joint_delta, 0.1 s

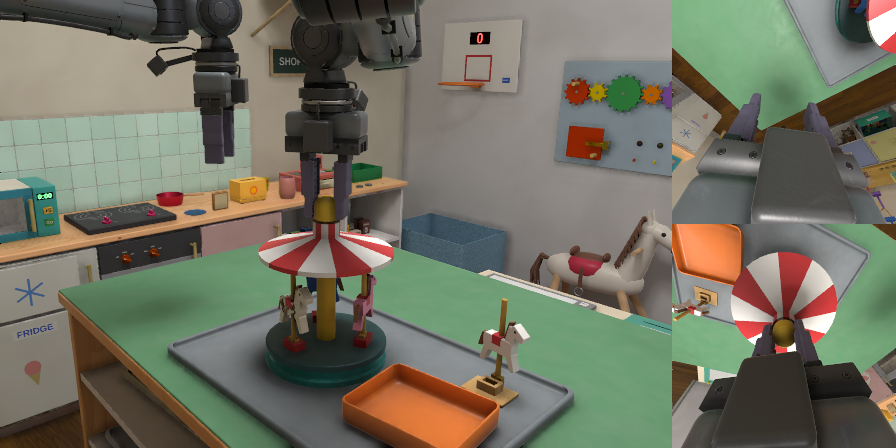R joints 4 5 -39 88 -74 -84 -99, 282 -11 219, 0 0 -100, -52 86 0, 30. L joints -25 -3 5 117 -18 -91 -32, 281 241 262, 0 0 -100, -71 -71 0, 63. Torso joints 750. Base. Camera -203 -550 398, 66 71 -27, 73 -68 1

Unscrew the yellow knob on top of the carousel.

R514514474493517521237486 L500499502502500498498500 B500500500
